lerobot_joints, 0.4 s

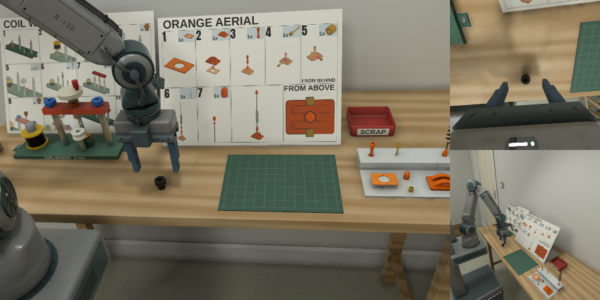R joints 157 -16 108 137 24 41 -67, 293 -217 60, 0 0 -100, 0 -100 0, 73. Torso joints 375. Camera -341 -481 572, 79 15 -59, 12 -99 -9
{"j1.pos": 157.3, "j2.pos": -16.2, "j3.pos": 107.9, "j4.pos": 136.8, "j5.pos": 23.7, "j6.pos": 40.6, "j7.pos": -67.2, "grip.pos": 66, "t1.pos": 374.6}

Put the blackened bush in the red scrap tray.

{"j1.pos": 160.3, "j2.pos": -20.0, "j3.pos": 109.5, "j4.pos": 137.7, "j5.pos": 30.2, "j6.pos": 39.3, "j7.pos": -73.9, "grip.pos": 66, "t1.pos": 374.4}
